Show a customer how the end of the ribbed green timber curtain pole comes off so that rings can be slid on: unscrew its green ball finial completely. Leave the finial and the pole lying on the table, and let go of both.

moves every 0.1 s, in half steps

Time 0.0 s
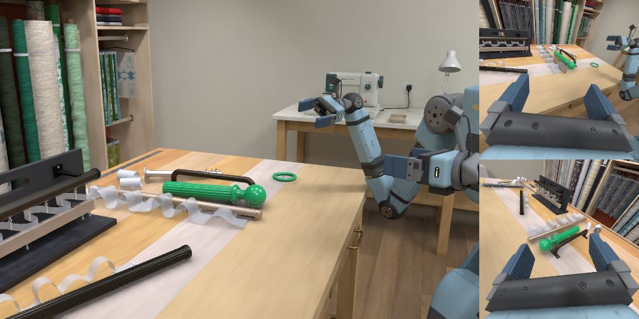C516 R554568627411515457455462581094e635652636 L576562466434507575575505566094e668623385

hold
R500496500 L500496500
R500486500e500486500 L500486500e500486500
R500472500e502472499 L500472500e502472500
R500460500e500460498 L502460500e500460500
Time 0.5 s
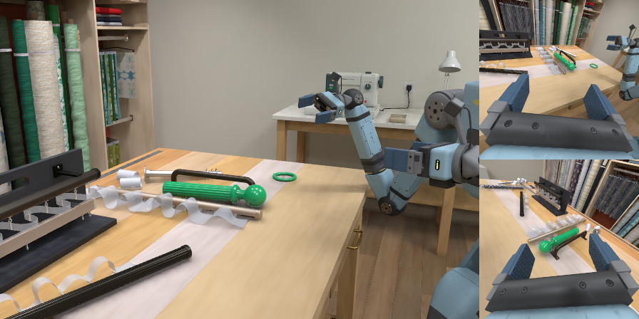C516 R554563627411515457455462581094e635649636 L576557466434507575575505566094e668620385

R500452500e497456505 L502452500e496454499
R500450500e494454507 L500450500e494454499
R500454500e495456505 L498452500e496456499
R500460500e500460500 L500460500e500460500
R500460500e500460500 L500460500e500460500
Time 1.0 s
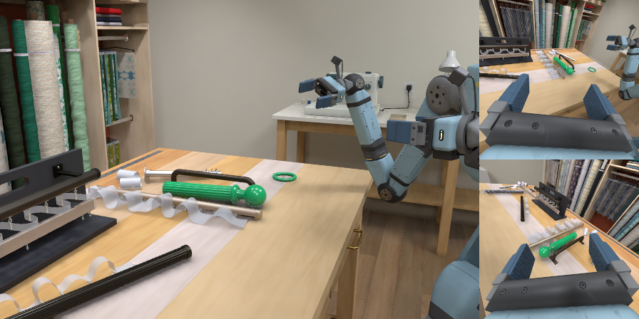C516 R554552627411515457455462581094e634637637 L576545466434507575575505566094e667607385

R500460500e500460500 L500460500e500460500
R500460500e500460500 L500460500e500460500
R500462500e502462499 L500464500e502462500
R500462500e502462499 L500462500e502462500
R500462500e500460498 L500460500e500460500
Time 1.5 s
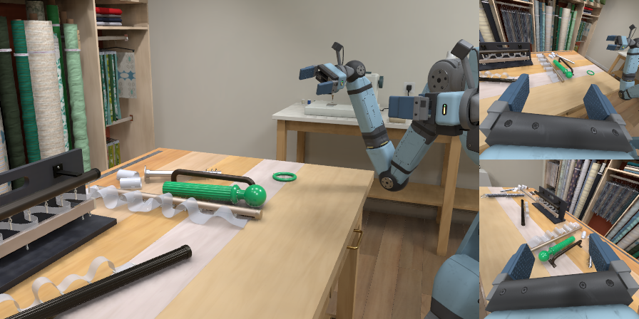C516 R554540627411515457455462581094e634626637 L576533466434507575575505566094e667596385

R500462500e500460498 L500460500e500460500
R500466500e505464495 L500466500e504464501
R500474500e511470490 L500476500e508470500
Re508484492 L500488500
hold
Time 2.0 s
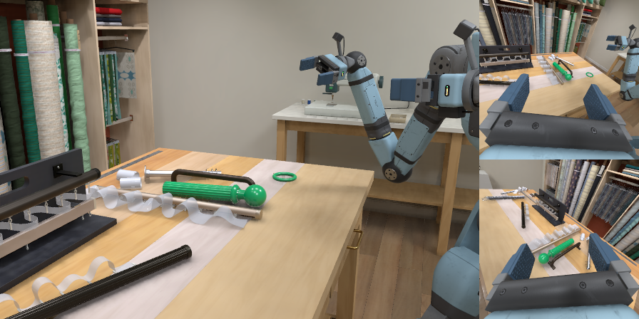C516 R554533627411515457455462581094e636617636 L576527466434507575575505566094e668588385

hold
hold
hold
R484512496499502498473
R468528490498506493500
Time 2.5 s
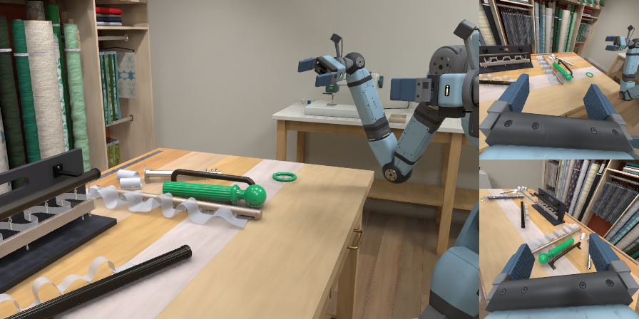C516 R551535626410516458456463582092e636618635 L576527466434507575575505566094e668588385

R452542486496510491500
R442550483497514489500
R433556481496518484500
R427560479493520480500e474506473
R425558479491524477500e463506468
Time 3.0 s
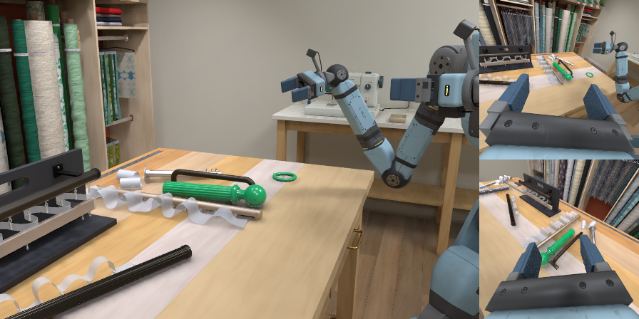C516 R533550621408527471464473589067e633620629 L576527466434507575575505566094e668588385

R427556478492526475500e459502467
R431552479492526475500e456500468
R435550479493524478500e454498468
R438548482493524478500e453498465
R440546483492526475500
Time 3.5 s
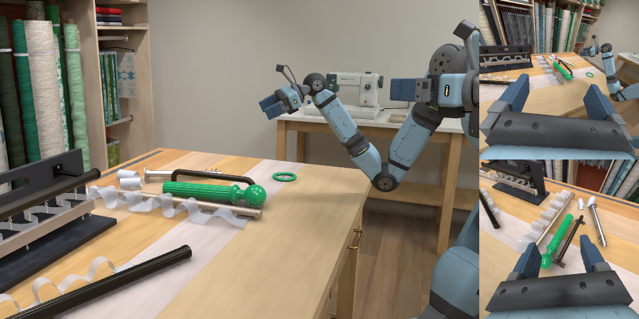C516 R515564616412546490482486597067e621620620 L576527466434507575575505566094e668588385

R443544481492526475500e454488478
R445544482491524477500e462478519
R446546484491524477500e468460577
R448546487491524477500e467444599
R450550487492524475500e459440580
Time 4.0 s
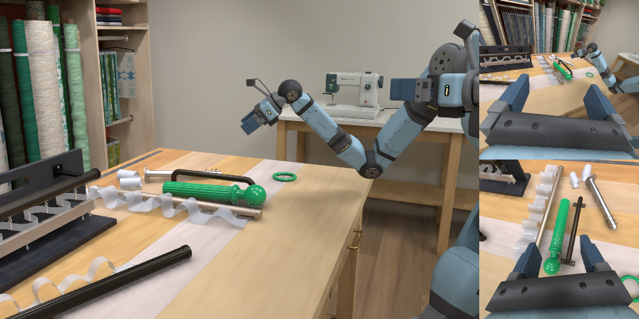C516 R500577611424565506504496600067e610611630 L576526466434507575575505566094e668588385

R450552485492524475500e453448548
R450554485491524477500e451458521
R452558488491524477500e452462509 L500500498
R455562491491522477500e454462509
R459564492493520480500e460462513 L500500500
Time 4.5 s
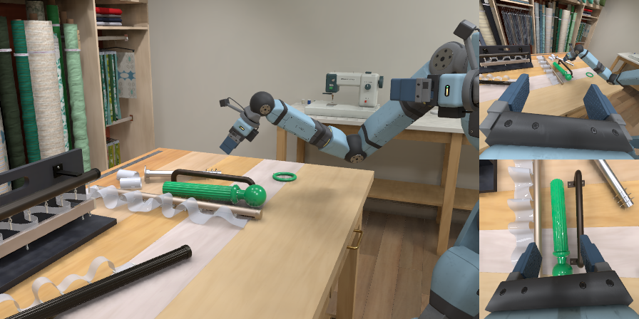C516 R488591608441579515524499597067e597599637 L576527466434507575575505566094e668588385

R466562496495514486500e471464517
R473556499496508493500e482468522
R481548501e490474524
R487538503e494478523
R494520500e497486514
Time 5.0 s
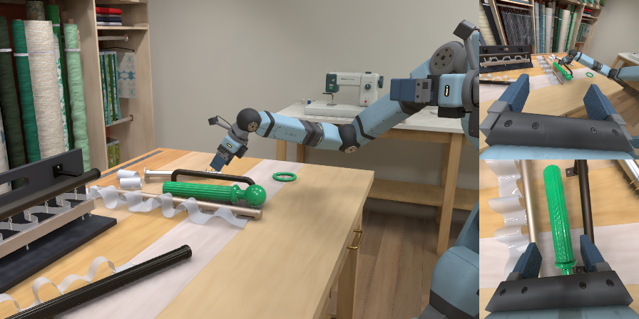C516 R480607608448584517532500595067e592591642 L576527466434507575575505566094e668588385

R498506500500500500500
R500500498
hold
R500504500 L500500500495500505500
R493524502e497486514 L500500500471504534500
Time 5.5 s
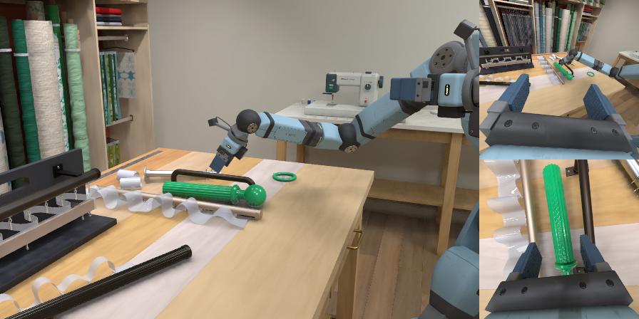C516 R480608607448584517531500595067e592591642 L576527466434507575575512565094e668588385

R486548505e490474522 L500500500444506566500
R479564509e488478514 L500500500430506579500
R475570508e489496493 L500500500428508581500
R475564508e487494493 L500500500430508581500
R480558507e487494493 L500500500430508581500
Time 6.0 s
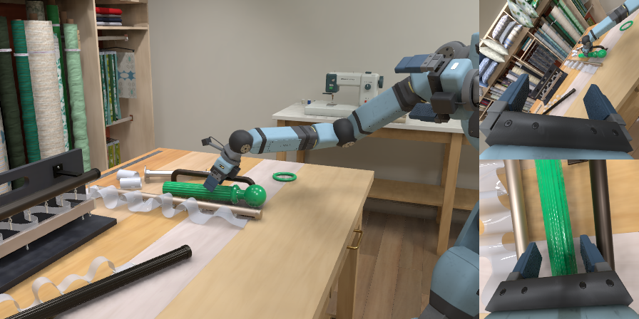C516 R474625609448584517532500595067e589587644 L576527466434507575537590524094e670581379

R484542506e490500489 L500500500430508581500
R491532504 L500500500433508576500
R495518503 L500500500459504547500
R498506500 L500500500485502517500
hold
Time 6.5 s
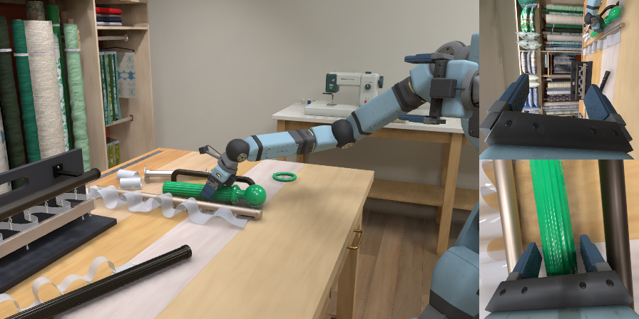C516 R472631610448584517531500595067e588587642 L576527466434507575493599485094e671576375

R500498500500500500460
R500498500500500500460
R500500500500500500460
R500500500500500500490
R500500500500500500490
R500500500500500500490
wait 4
R500480500 L490514508
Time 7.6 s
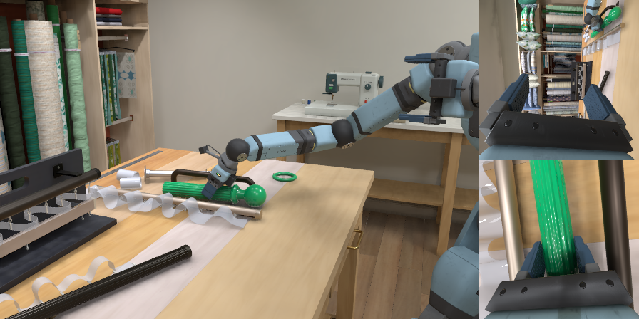C516 R472631610448584517531500595049e588587642 L576527466434507575494599485094e670576375

R500456500 L479530519500502502500
R500430500 L470542528
R501412496498502500500 L465552532500502502500
R504398491496506501500 L460558537499502504500
R506394483491512504500 L454564542497502503500
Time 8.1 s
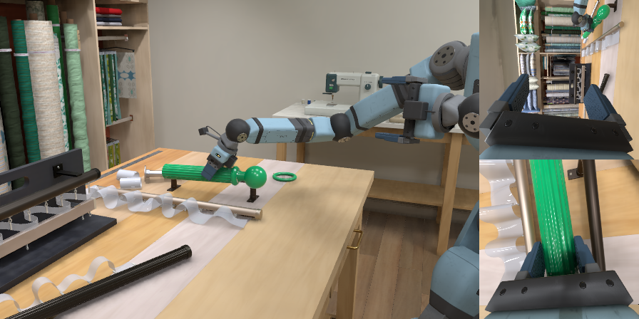C516 R473612609449584517534502594049e586582645 L567539474436506576491598485094e665583382

R511396472486518507500 L454568544497502503500
R517404457483524508500 L454566544497502503500
R524422438482528508500e484496483 L452566544497502503500
R529442425480528507500e482496481 L451566545495502505500
R535462412477528509500e484496482 L451566545493502504500
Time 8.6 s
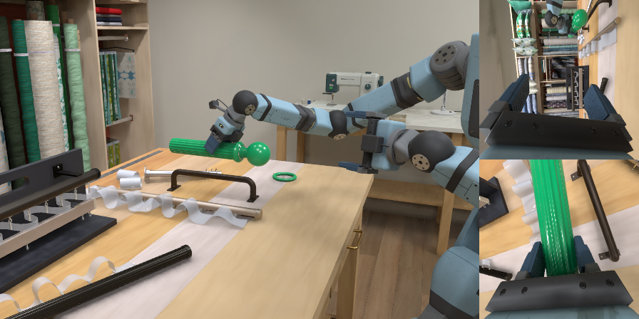C516 R478590596447583516554519582049e582579643 L553557486437506578487597482094e657590394

R539478405479526509500e483498479 L451562547493502504500
R541490401480524507500e481494479 L448560549490500506500
R539498401482524508500e478488480 L448558549490500506500
R539504405484520506500e477486478 L453552548488502507500
R537508410486516505500e478492474 L458546545488502507500
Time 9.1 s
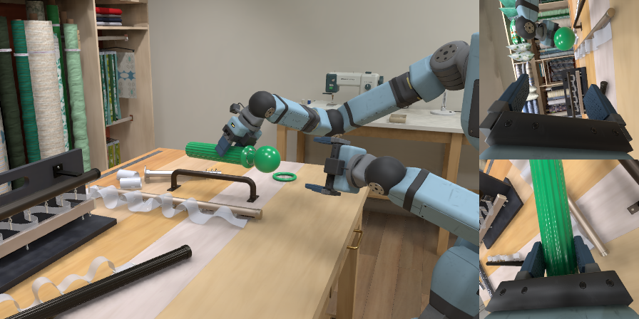C516 R488588572444582515568535564049e576577637 L540572499438509578482595475094e647593408

R532506421486514505500e479490476 L461534540488500507500
R527504435489512503500e478482482 L466528537488500507500
R523502448491508502500e479480484 L471518532488502505500
R518502461495506503500e487492484 L479510526488502505500
R510500478498504501500 L490504516
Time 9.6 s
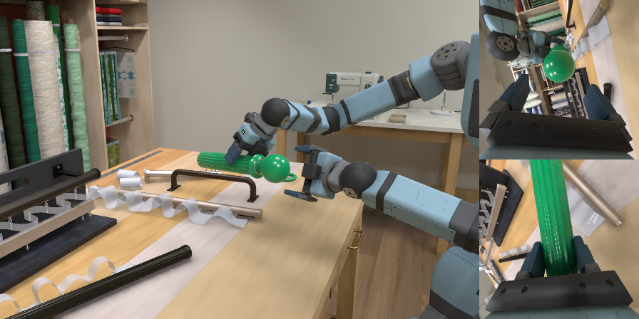C516 R496590553443581514574543551049e571574631 L530581510439514578475590463094e639591417

R504496493498500500500
hold
hold
hold
hold
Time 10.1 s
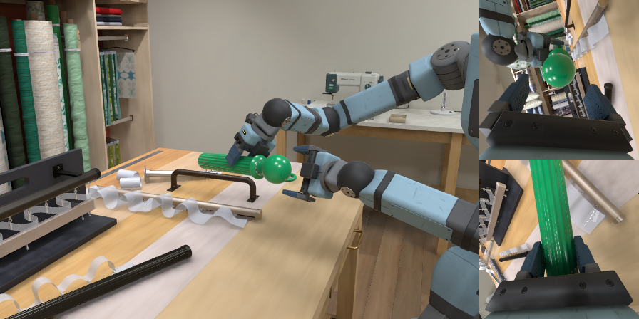C516 R496590552443581513574544551049e571574631 L530581510439515578475589463094e639591418

L490500514
L478504530
L471506540
L469506542
L470506538500498500500
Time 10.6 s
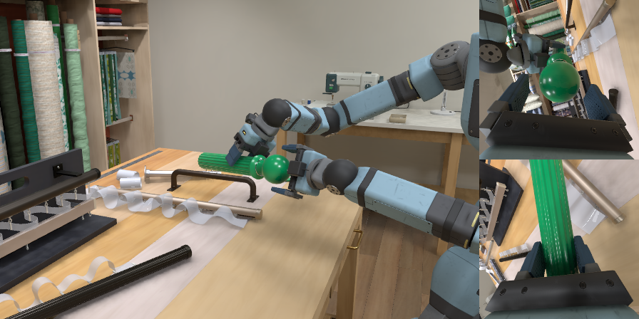C516 R496590552443581513574544551049e571574631 L523582519439515578475589463094e634590426

L475506533
L481504526
L487504519
L494502509
hold
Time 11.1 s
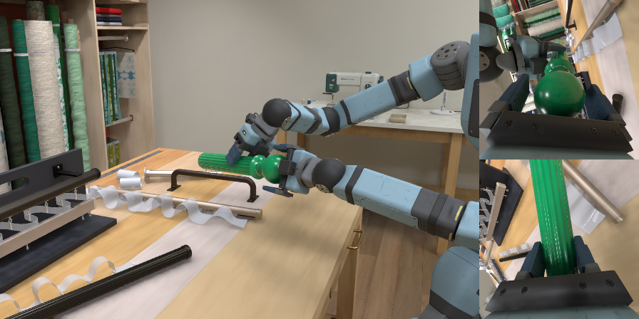C516 R496590552443581513574544551049e571574631 L519583525438515577475589463094e630588433

L500498500
hold
L500500500500500500460
L502502499500500500460
L502502499503500495460
L502500499528494464460
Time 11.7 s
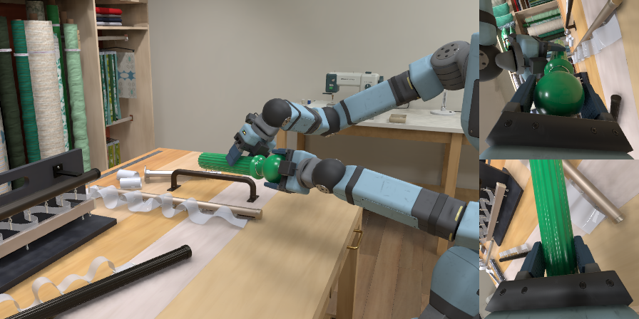C516 R496590552443581513574543551049e571574631 L519584525439515577480592466072e630588433

L500500500554486431460
L500500500564484419490e509516515
L502500500567484416490
L502500500567482414490
L502500500567484416500
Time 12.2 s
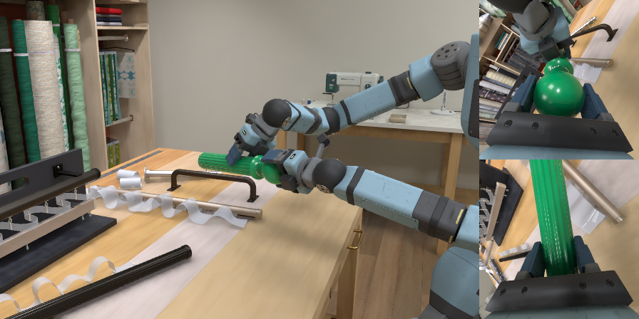C516 R496590552443581513574544551049e571574631 L519584525438515577554580528072e632592436

L500502500567484416500
L502500500567484416500e509516521
L502500500565484415500
L502500500567484416500
L502500500567484416500
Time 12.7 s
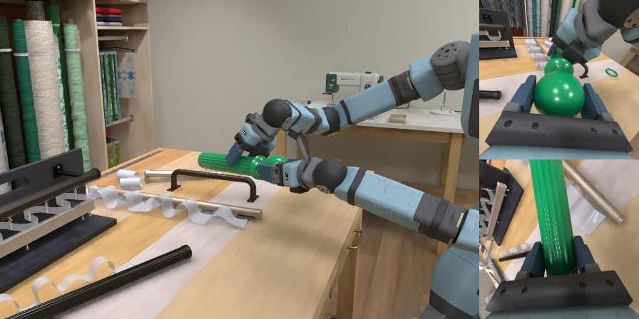C516 R496590552443581514574544552049e571574631 L519584524438515577577490564072e634596442

L502500500567484416500
L502500500567484416500e512520534
L502500500567484416500
L502500500567484416500
L502500500567484416500
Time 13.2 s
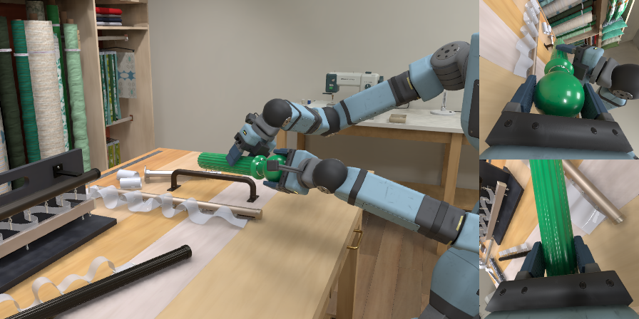C516 R496590552443581513573544552049e571574631 L519584524438515577524410536072e637600450

L502500500567484416500
L502500500567484416500e508508525
L502500500565484415500e505504514
L502500499565484415500e501502502
L504500499565484415500e504504501
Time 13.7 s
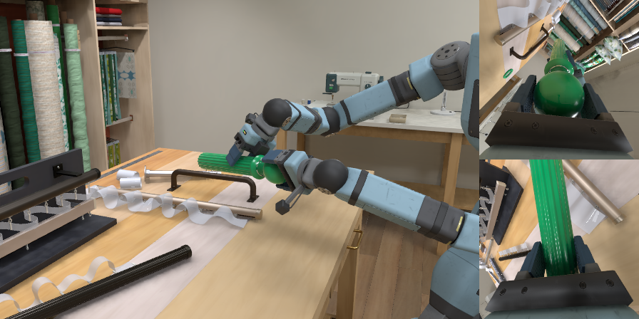C516 R496590552443581513574544552049e571574631 L519584524438514577448419473072e639603456

L505500497565484415500e500500492
L504498499565484415500e502502500
L505498497567486416500e501500496
L505498497567486416500
L505498495561488421500
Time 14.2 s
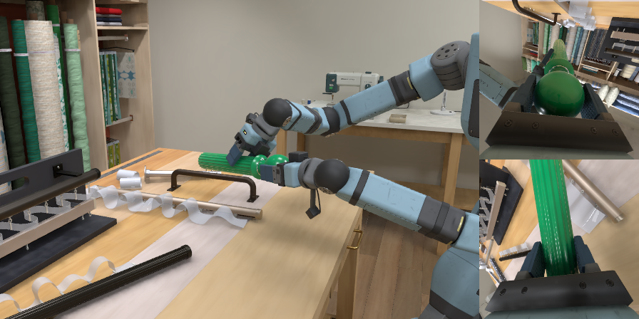C516 R496590552443581513574544551049e571574631 L519584524438515577422498437072e640603457

L505498497539492452500
L505498497515498483500
L503498497
hold
L503498497494504507513
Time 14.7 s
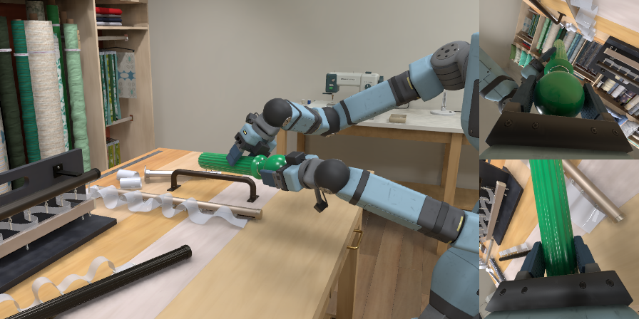C516 R496590552443581513574544551049e571574631 L520584524438515577427526436072e641604460

L502498499470508538500
L502498499445514571500
L500498498435518585500
L500500502433518584500
L500500502433516584500
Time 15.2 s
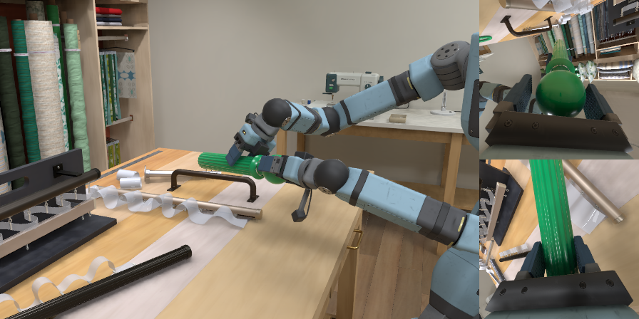C516 R496590552443581513574544551049e571574631 L520584524438515577430444455085e638601451

L500498502433516584500
L498500501433516584500
L500500502433516584500
L500500500433518584500
L502498500433518584500
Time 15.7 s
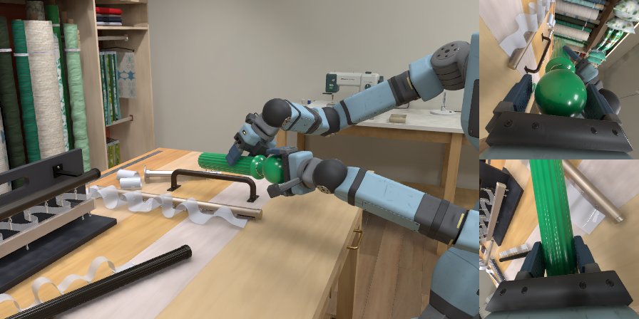C516 R496590552443581513574544551049e571574631 L519584524438515577488401510085e634596442

L500498498433516586500
L502500500433516584500
L500498500433516584500
L500498500435518585500
L500498500433518584500
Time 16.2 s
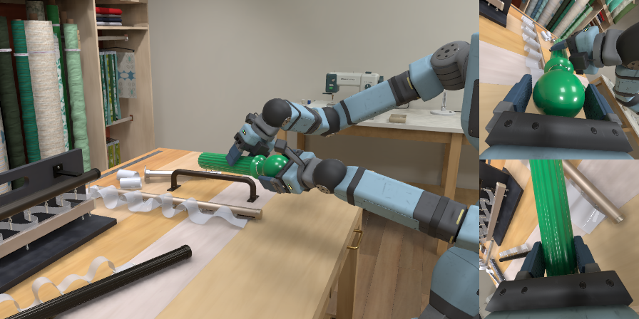C516 R496590552443581513574544551049e571574631 L519584524438515577566457561085e632592436

L502500500433516584500
L502500500433516584500
L500498498433516584500
L500500498433516584500e497494495
L502500500433518584500
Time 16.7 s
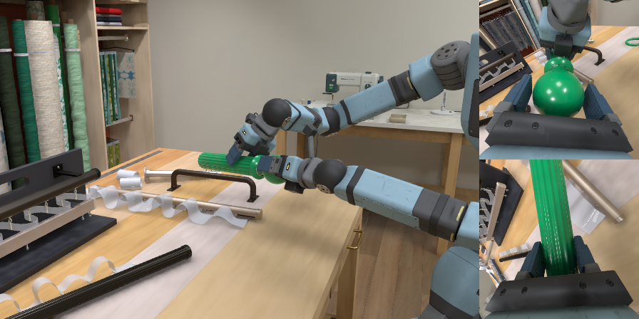C516 R496590552443581513574544551049e571574631 L519584524438515577570555545085e630588432

L501500502433518584500
L500498500433516584500
L500498500433516584500
L502500500442514574460
L502500499490504514460
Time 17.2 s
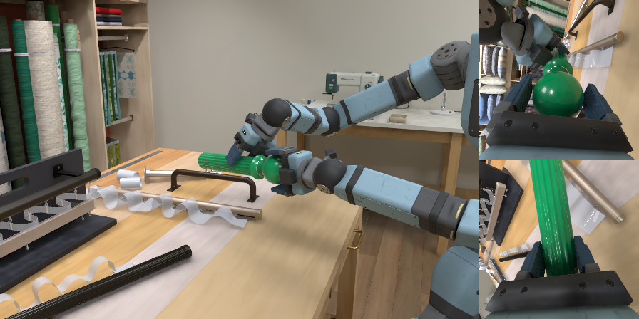C516 R496590552443581513574544551049e571574631 L519584524438515577515599493085e629586431

L500498498542490449460
L500500500564484419460
L502500500567484416490e504512509
L502500500567484416490
L502500500567484414490
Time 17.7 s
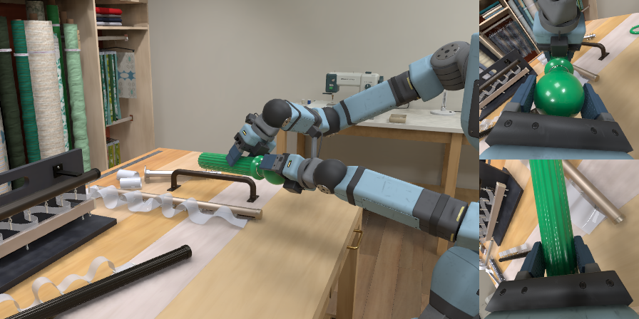C516 R496590552443581513574544551049e571575631 L519584524438515577572550548072e630588432

L502500500567484416500
L502500500567484416500
R502496500498502500500 L502500500567484416500
L502500500567484416500
R500496498 L500500500567484416500
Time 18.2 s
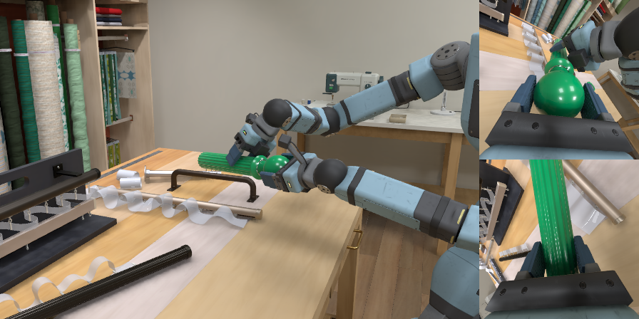C516 R496590553443581513574544552049e571574631 L519584524438515577563451560072e632591435

L500500500567484416500
L502500500567484416500
L501500502567484416500
L501500502567484416500
L501500502567484416500
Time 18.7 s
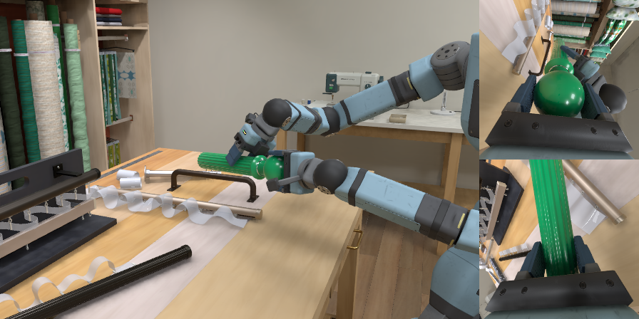C516 R496590552443581513574544552049e571574631 L519584524438514577492401512072e634595440

L502500500567484416500e511518530
L504500501567484414500
L504500499565484415500
L504498499565484415500
L502498499567486414500
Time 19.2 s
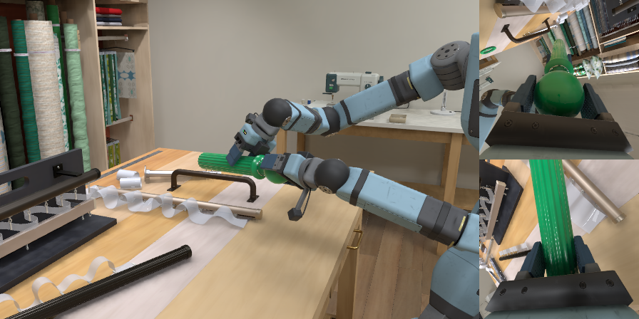C516 R496590552443581512574544552049e571574631 L520583524438515577432440457072e637600448

R500498502 L504500499567486416500
L505500497567484416500
L505498497563486421500
L503498497539492452500
hold
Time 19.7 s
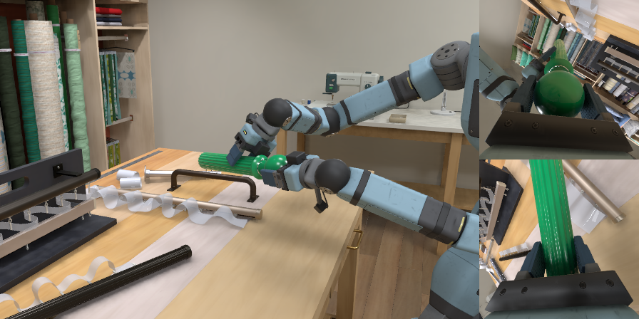C516 R496590552443581513574544551049e571574631 L520584523438515577427525436072e640604457

L503498497502500499500
hold
hold
L502498499470508536513
L502498499443516572500
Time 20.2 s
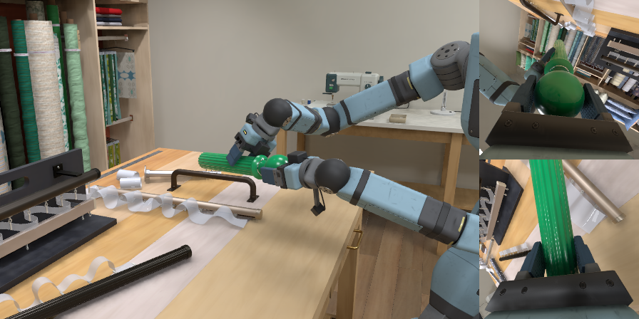C516 R496590552443581513574544551049e571574631 L520584523438515577422503437072e640603455

L500498498433518586500
L500500500432518588500
L500500502433518586500
L500500502433516584500
L500498502433516584500
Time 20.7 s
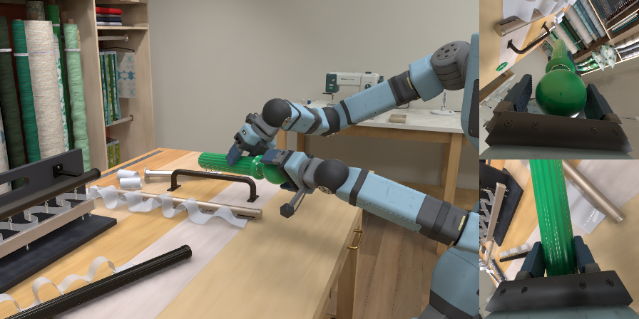C516 R496590552443581513574544551049e571574631 L520584524438515577451416477085e636599445

L500498500433516584500
L500500500433516586500
L500500500433516586500
L500500500433516584500e492488483
L500498500433518584500
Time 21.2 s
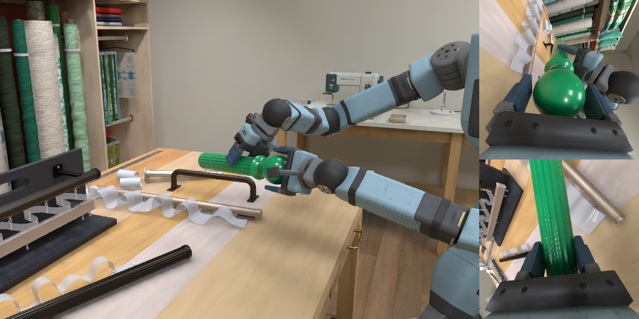C516 R496590552443581513574544551049e571575631 L519584524438515577529413540085e633594438

L500498500433518584500
L500500498433516584500
L502500500433516584500
L502498500435516585500
L502498500433516584500
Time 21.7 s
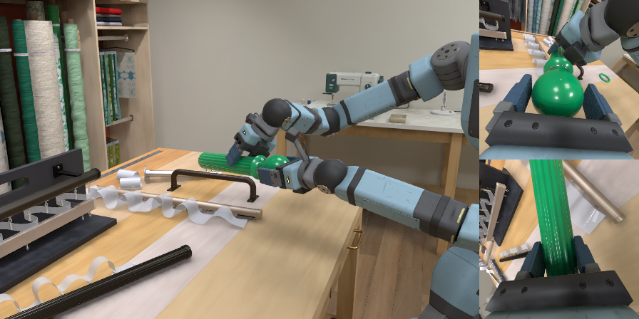C516 R496590552443581513574544551049e571575631 L519584524438515577578497563085e631590434

L500500498433516584500
L500500500433518584500
L500500500433518584500
L502498500433516584500
L502498500433516584500
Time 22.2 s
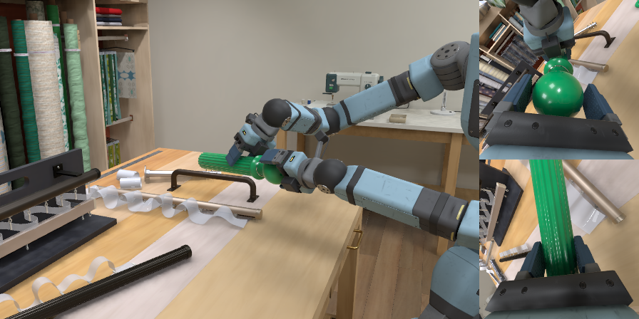C516 R496590552443581513574544551049e571575631 L520584524438515577549584523085e630587431

L502500500433516584500
L500500498443514572460
L500498498491502512460
L500498500542490449460
L500500500563486421490e505512512
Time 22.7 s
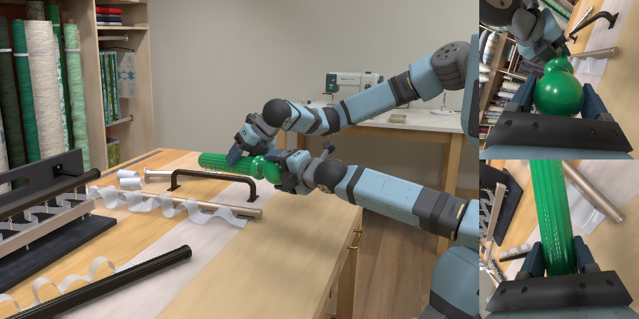C516 R496590553443581514574544551049e571575631 L519584524438515577540590515072e629586430

L500500500567484416490
L502500500567484416490
L502500500567484416500
L502500500567484416500e507514512
L502500500567484416500
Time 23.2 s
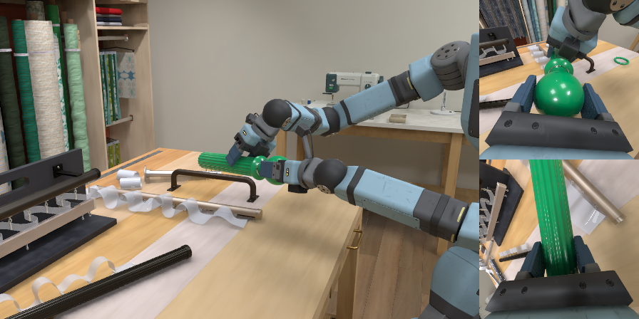C516 R496590552443581514574544551049e571574631 L519584524438515577578521558072e630589432

L502500500567484416500
L502500500567484416500
L502500500567484416500
L502500500567484416500e508516518
L502500500567484416500
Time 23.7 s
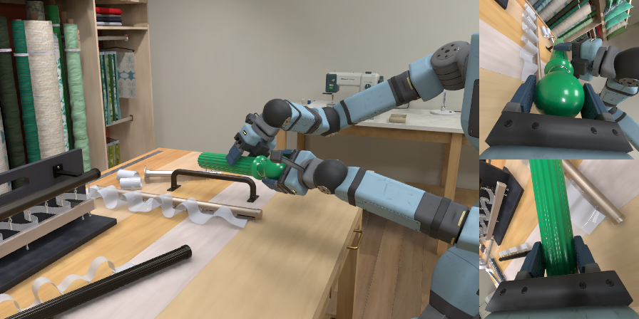C516 R496590552443581513573544552049e571574631 L520584524438514577540421546072e632592436

L502500500567484414500
L501500502565484413500
L501500502565484415500e510518525
L504500501565484415500
L504500499567484414500
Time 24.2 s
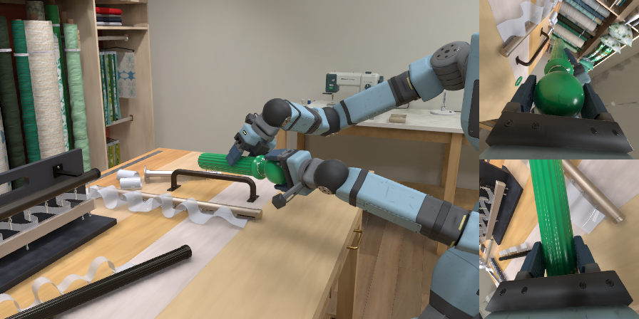C516 R496590552443581512574544552049e571574631 L520584523438514577461409485072e635597442

L504500499565484415500
L504500499565486415500
L504498499567486416500
L505498497567486416500
L505498497567486416500
